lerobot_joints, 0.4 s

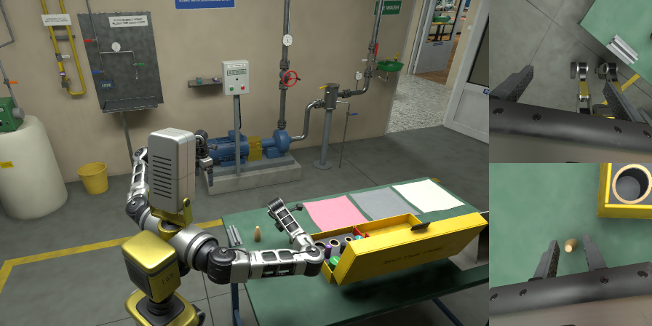R joints 79 43 -80 105 -123 90 80, 519 -196 59, 41 -14 -90, -33 -94 0, 37. L joints 114 51 -83 104 -68 110 47, 390 221 252, 0 0 -100, -21 -98 0, 110. Torso joints 366. Base. Camera -441 -740 1037, 66 57 -49, 64 -77 -2
{"right_j1.pos": 78.9, "right_j2.pos": 42.6, "right_j3.pos": -80.4, "right_j4.pos": 105.0, "right_j5.pos": -122.9, "right_j6.pos": 89.6, "right_j7.pos": 79.8, "right_grip.pos": 33, "left_j1.pos": 114.2, "left_j2.pos": 50.8, "left_j3.pos": -83.5, "left_j4.pos": 104.5, "left_j5.pos": -67.7, "left_j6.pos": 109.9, "left_j7.pos": 46.6, "left_grip.pos": 100, "t1.pos": 366.5, "forward.pos": 0.0, "left.pos": 0.0, "turn_left.pos": 0.0}

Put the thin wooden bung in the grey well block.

{"right_j1.pos": 76.8, "right_j2.pos": 42.6, "right_j3.pos": -81.4, "right_j4.pos": 104.6, "right_j5.pos": -125.0, "right_j6.pos": 87.5, "right_j7.pos": 80.3, "right_grip.pos": 33, "left_j1.pos": 114.2, "left_j2.pos": 50.8, "left_j3.pos": -83.5, "left_j4.pos": 104.5, "left_j5.pos": -67.7, "left_j6.pos": 109.9, "left_j7.pos": 46.6, "left_grip.pos": 100, "t1.pos": 366.5, "forward.pos": 0.0, "left.pos": 0.0, "turn_left.pos": 0.0}
